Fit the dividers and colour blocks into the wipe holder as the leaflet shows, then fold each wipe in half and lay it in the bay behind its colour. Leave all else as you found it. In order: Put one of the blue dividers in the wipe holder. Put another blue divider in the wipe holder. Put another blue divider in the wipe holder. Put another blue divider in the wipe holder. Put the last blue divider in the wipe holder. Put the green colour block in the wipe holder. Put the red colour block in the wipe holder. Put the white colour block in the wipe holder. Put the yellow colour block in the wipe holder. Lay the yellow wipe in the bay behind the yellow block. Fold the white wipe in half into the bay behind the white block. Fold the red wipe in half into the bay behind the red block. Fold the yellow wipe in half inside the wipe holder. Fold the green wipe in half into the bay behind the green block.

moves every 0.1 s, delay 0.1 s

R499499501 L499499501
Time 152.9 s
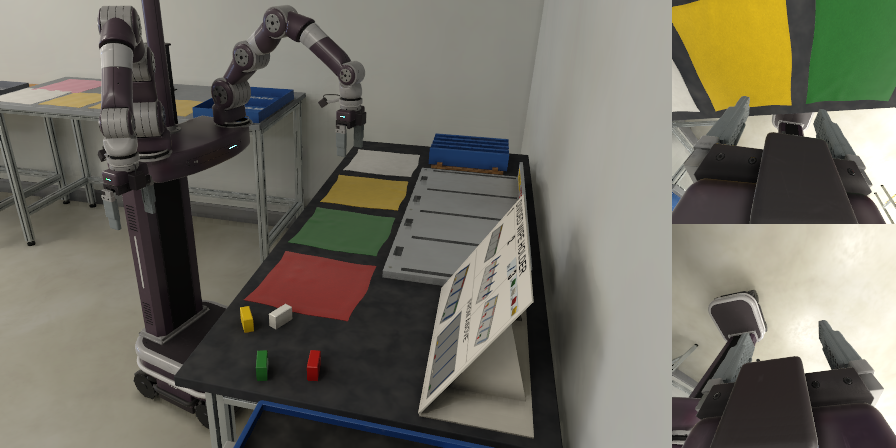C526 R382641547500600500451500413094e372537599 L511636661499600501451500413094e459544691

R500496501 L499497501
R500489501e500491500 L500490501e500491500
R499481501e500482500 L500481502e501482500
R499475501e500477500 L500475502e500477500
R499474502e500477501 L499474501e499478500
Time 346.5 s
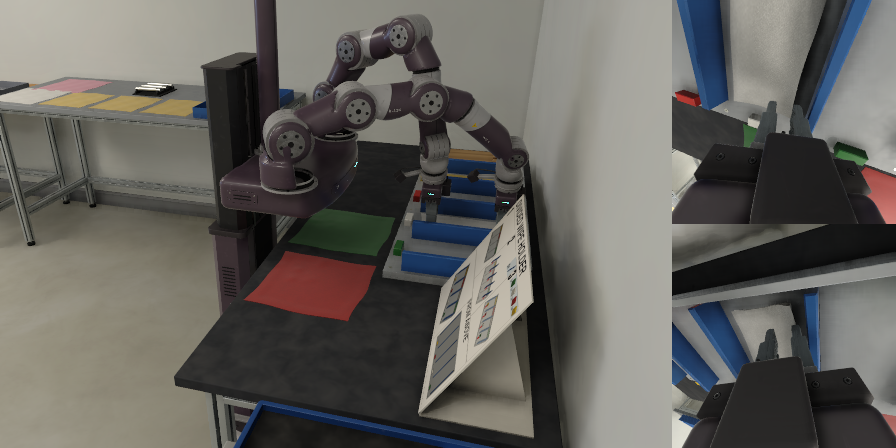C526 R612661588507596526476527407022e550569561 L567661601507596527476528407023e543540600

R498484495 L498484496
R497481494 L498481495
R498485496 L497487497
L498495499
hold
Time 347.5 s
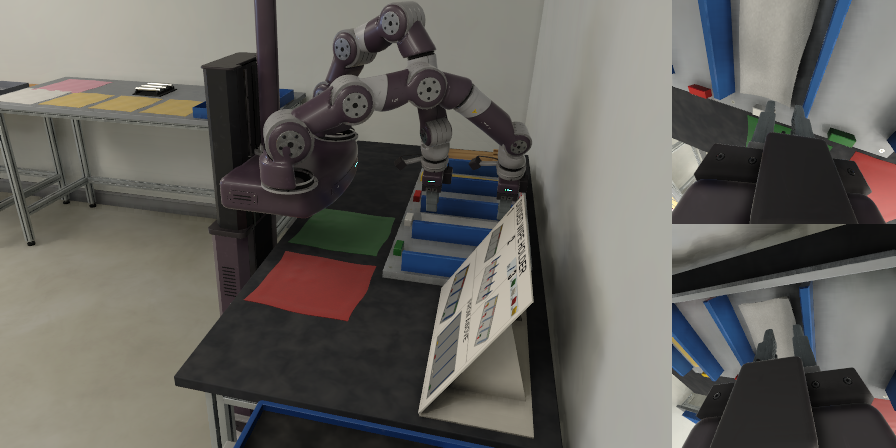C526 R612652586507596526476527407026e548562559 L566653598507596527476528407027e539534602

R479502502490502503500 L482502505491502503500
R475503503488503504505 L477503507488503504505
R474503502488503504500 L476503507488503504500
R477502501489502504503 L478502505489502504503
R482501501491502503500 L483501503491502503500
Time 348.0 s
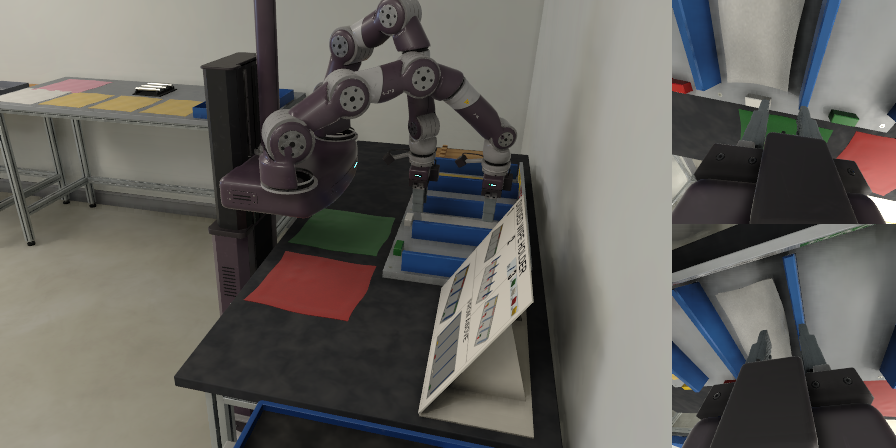C526 R601654586503599510471510405041e545557565 L556654601502600510471510405042e538531608

R487501500494501502500 L489501503494502502500
R493500500 L494501502
hold
L498499500500500500500
hold
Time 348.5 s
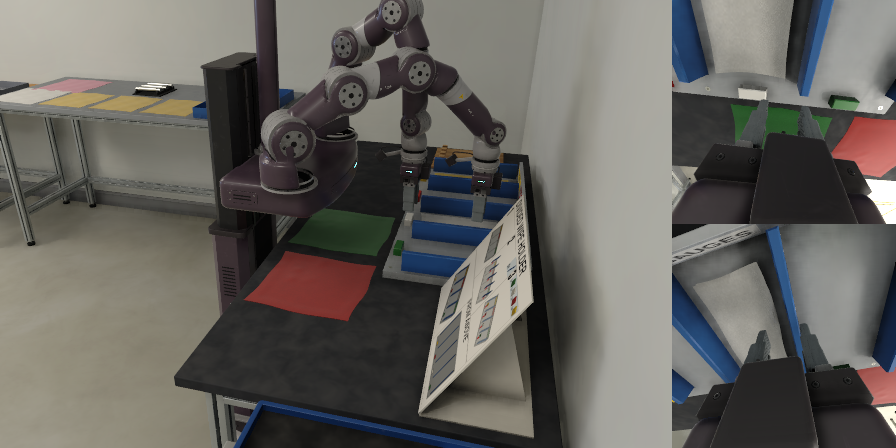C526 R596655587500600501469501405044e543556569 L552655602500600500469500405045e539529610

hold
hold
B497496500
B491489500
B484482501
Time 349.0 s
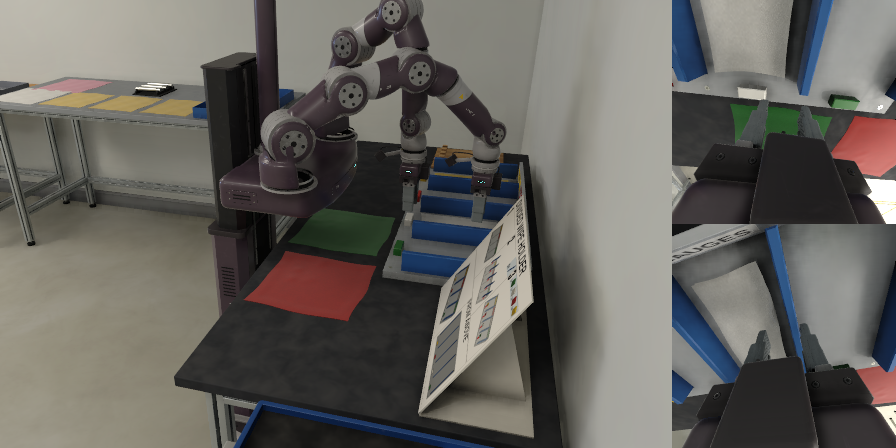C526 R595655586500600501469500405044e542556568 L551655602499600500469500405045e538529610

L496498497 B477475501
B471468501
B466462501
B462457501
B459453501
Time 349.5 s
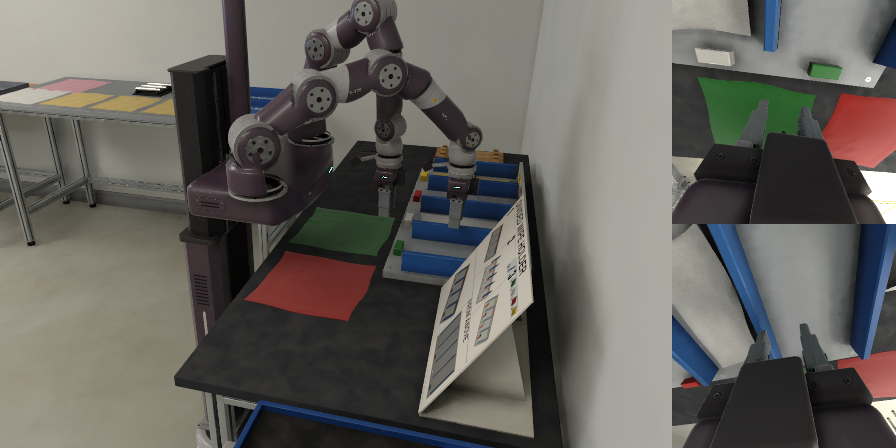C526 R577655575500600501470501405044e526556558 L532655590500600500469500405045e522529599

B457450502
B455448502
B454448502
B455448501
B457450501
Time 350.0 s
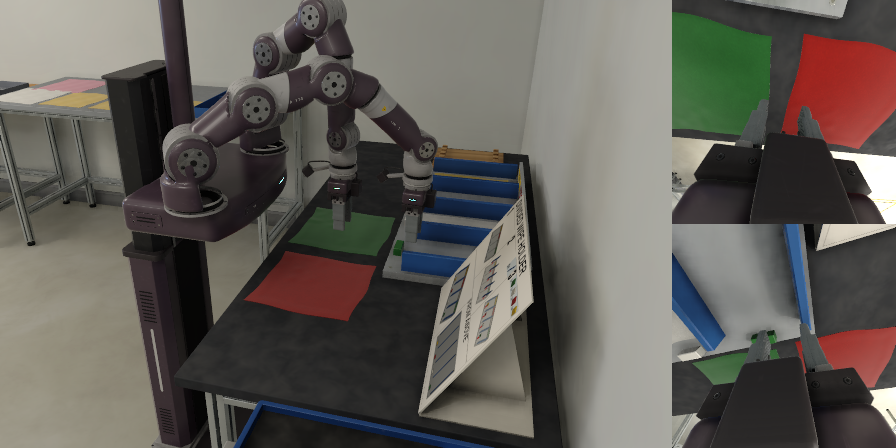C526 R546655555500600501470501404044e497556539 L502655570500600500470500405045e492529580

B459453501
B462457502
B467463502
B472468501
B478475500
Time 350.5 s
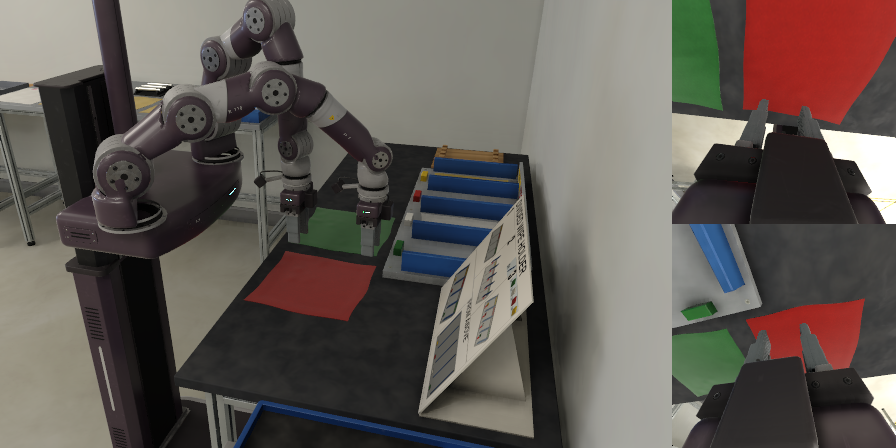C526 R521655538500600501471501404044e470556521 L476655553500600500471500404045e466529562

B484482500
B491490500
hold
hold
hold
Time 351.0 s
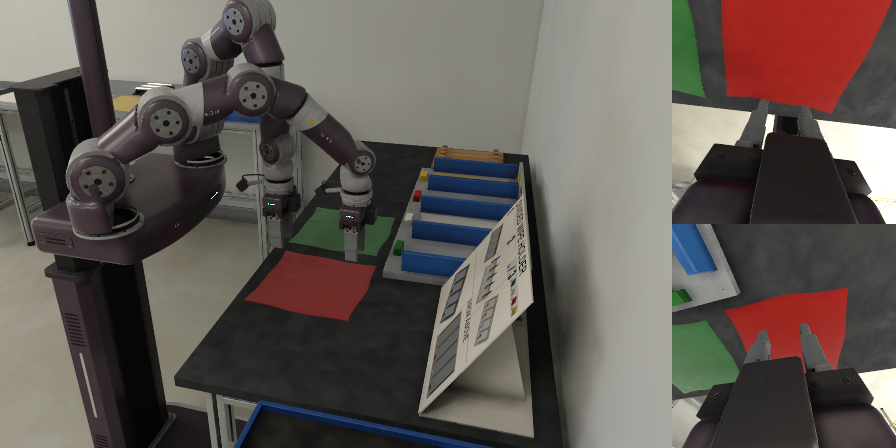C526 R514655533500600501471501404044e461556515 L469655548500600500471500404045e457529556

hold
hold
R497504499 L497505499
R498512499 L498512499
R498520498 L499520499
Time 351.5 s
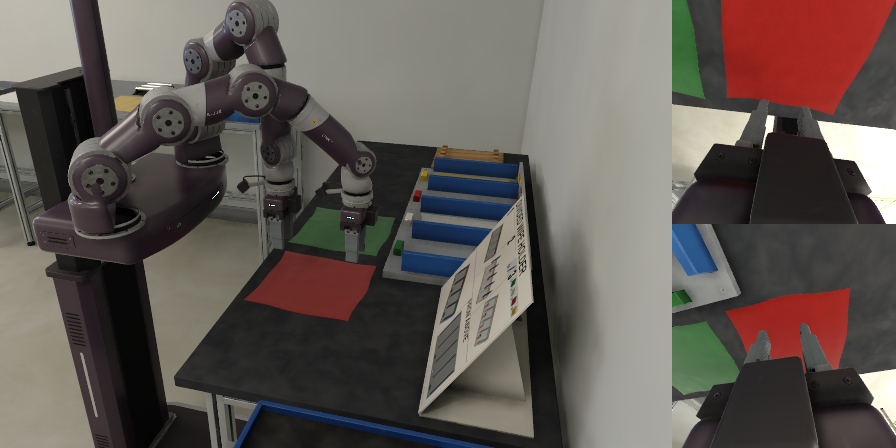C526 R514656534500600501471501404044e461557515 L469657548500600500471500404045e457530556

R497526498500501500500 L498526499500501500500
R496528498 L497528499
R496527498 L497527499
R497524499500501499500 L497525500
R497521499 L497522500500501499500
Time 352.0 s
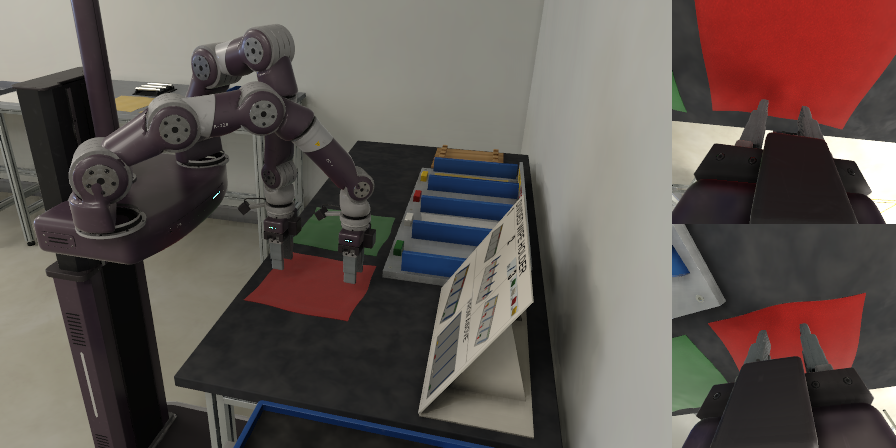C526 R513670533500600501470501405044e464565516 L468671548499600500470500405045e466542549

R497516499 L497517500
R498511499 L498511499
R498506499 L498505499
hold
L499499500
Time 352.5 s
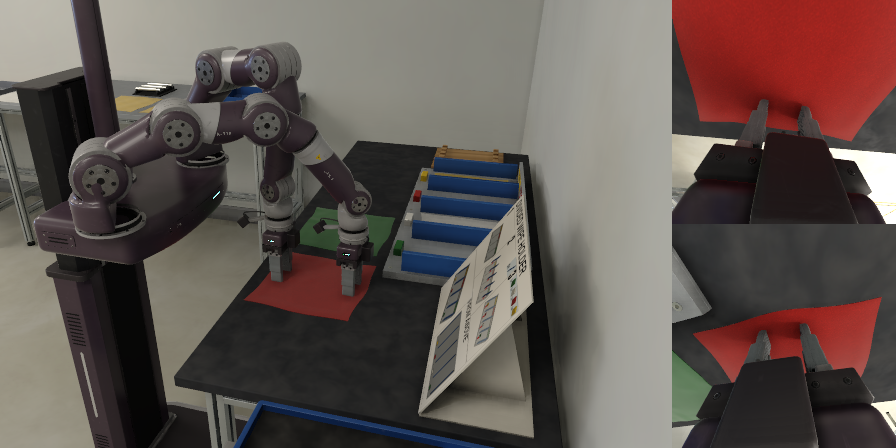C526 R512677532500600501469501405044e466571516 L468678548500600500469500405045e469550546

R499498500499500500500
hold
hold
R499500500
R499501500 L499500500
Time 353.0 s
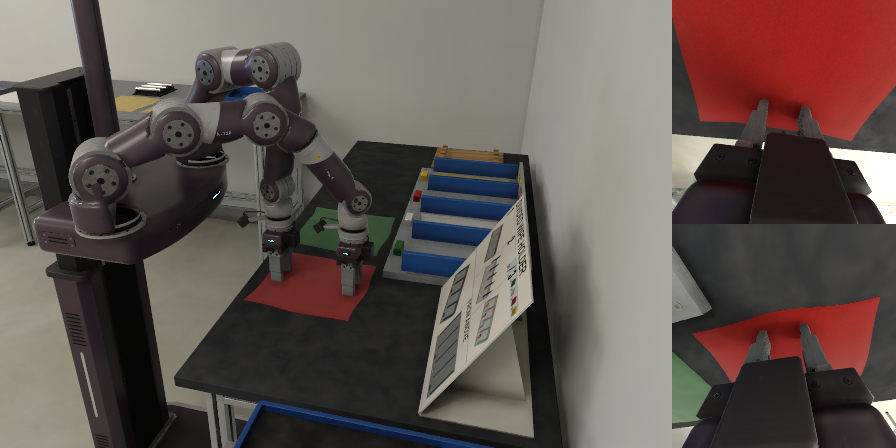C526 R512677532500600500469500405044e465571516 L468678548500600500469500405045e469550546

R499501500 L499501500
R499502500 L499502500
R499502500500500500493 L499502500500500500493
hold
R499502499500500500497 L499501500500500500497
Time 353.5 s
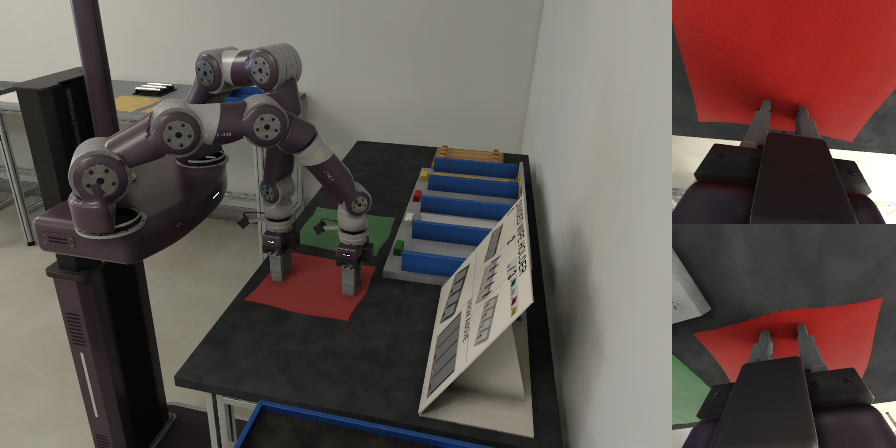C526 R512678533500600500469500405037e466571516 L468678548500600500469500405038e469551546

hold
R499502499500500500494 L499501500500500500494
L499502500
R499502499500500500492 L499502500500500500492
L499501500
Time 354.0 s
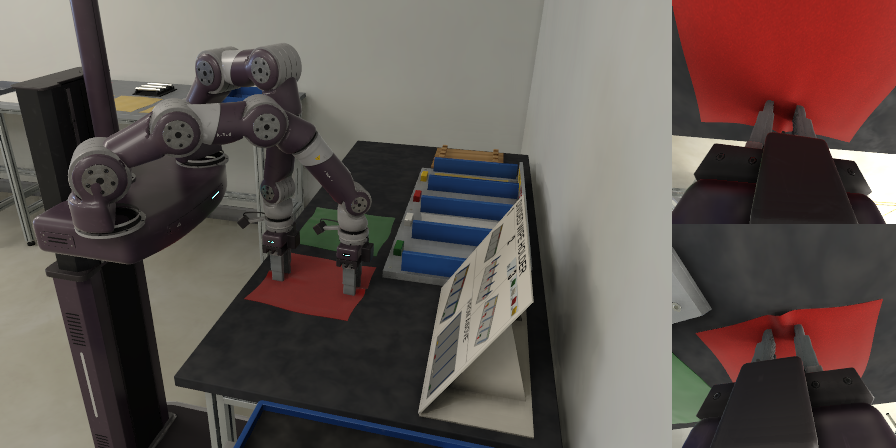C526 R512678533501600500469500405023e466571516 L468678548500600500469500405023e470551546

R499502499500501501492 L499501500500500500492
hold
R499502500500500500492 L499502500500500500493
R499502499500500500492 L499501500500500500493
R499502499500500500500 L499501501500500500495
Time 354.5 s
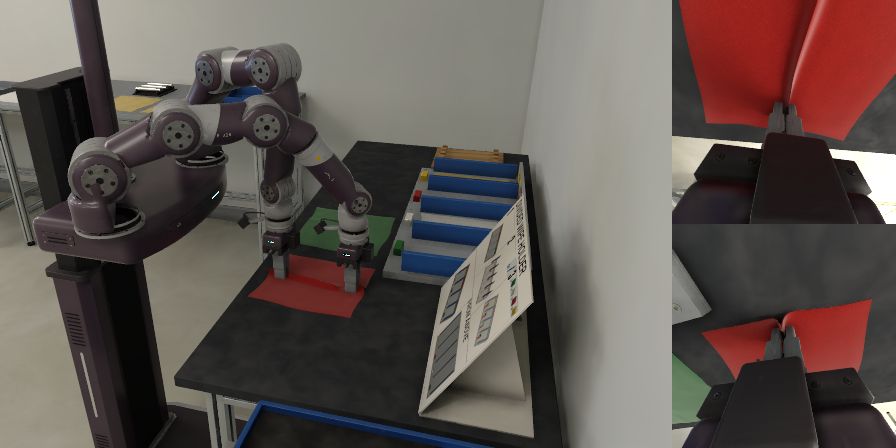C526 R512678533500600500469500405007e466572516 L468678547500600500469500405006e470551546

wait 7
L499502500
hold
hold
L499501501
hold
hold
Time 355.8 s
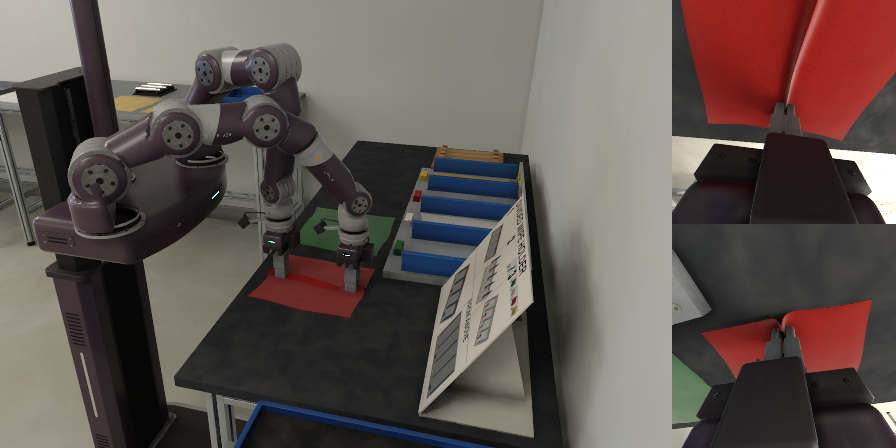C526 R512678533500600500469500405007e466572516 L468678548500600500469500405003e470551546

hold
L498502500
hold
hold
L499501501
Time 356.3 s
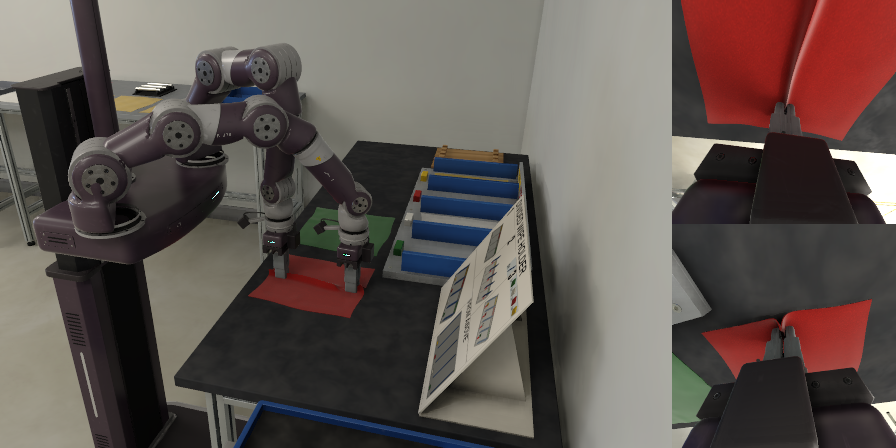C526 R512678533500600500469500405007e466572516 L468678548500600500469500405003e470551546

hold
hold
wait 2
L499502500
hold
hold
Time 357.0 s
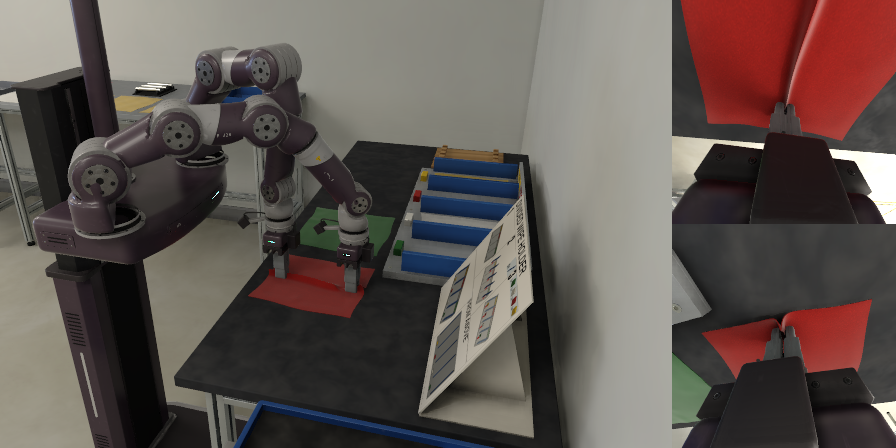C526 R512678533500600500469500405007e466572516 L468678548500600500469500405003e470551546

hold
L499501500
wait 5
L499502501
hold
hold
L498501500
hold
hold
